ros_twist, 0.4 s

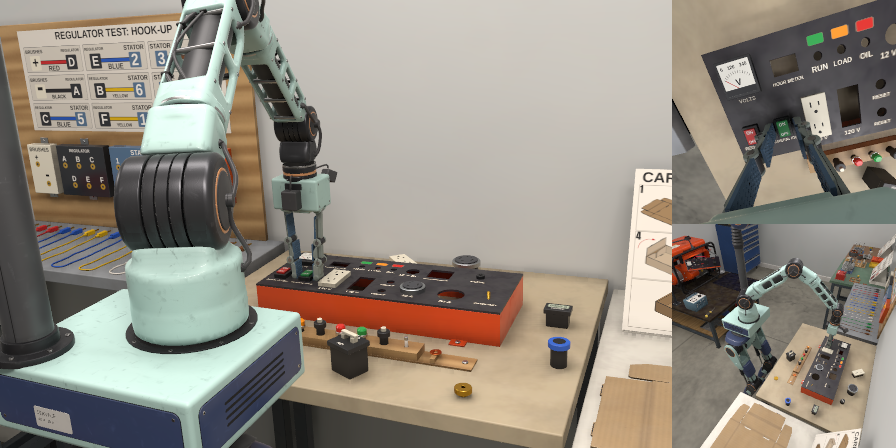R 576 147 87, 0 0 -100, 0 -100 0, 33. Base. Camera -578 -494 560, 86 43 -28, 43 -90 -6

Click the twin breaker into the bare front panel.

twist: {linear: {x: 0.000, y: 0.000, z: 0.026}, angular: {x: 0.00, y: 0.00, z: 0.00}}
gripper: {position: 0.033}
cmd_vel: {linear: {x: 0.000, y: 0.000}, angular: {z: 0.000}}
